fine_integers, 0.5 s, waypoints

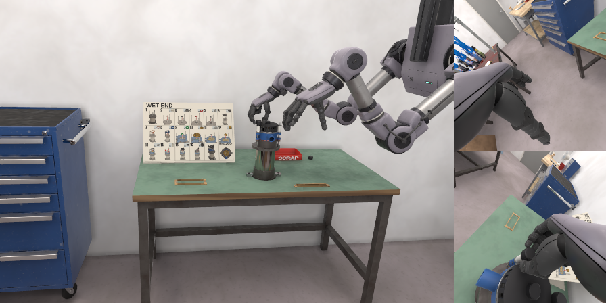R 632 -314 288, 0 -1 -100, 100 0 0, 28, tips 15 25 124, 22 68 125, 5 68 125, -12 41 61, -27 39 55. L 590 285 412, 0 0 -100, -100 0 0, 96, tips 15 12 123, 26 -105 124, 5 -106 125, -16 -106 122, -40 -102 103. Base. Camera 900 1314 653, -7 -95 -30, -100 6 4
63228,-31356,28817,22175,22189,-171,2810,1463,2507,12431,2236,6816,12537,500,6818,12533,-1154,4148,6114,-2733,3862,5546,58971,28522,41247,22204,-22213,11,9600,1504,1202,12308,2592,-10546,12442,500,-10622,12529,-1612,-10634,12168,-3972,-10203,10318,0,0,0

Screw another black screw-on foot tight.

63177,-31394,28915,7126,30538,-21,1819,1463,3005,12431,2236,6315,12537,500,6316,12533,-1158,4074,6493,-2733,3762,5946,58982,28481,41315,22209,-22213,0,9600,1502,1195,12310,2592,-10541,12444,500,-10617,12530,-1612,-10633,12168,-3972,-10201,10319,39,2,1
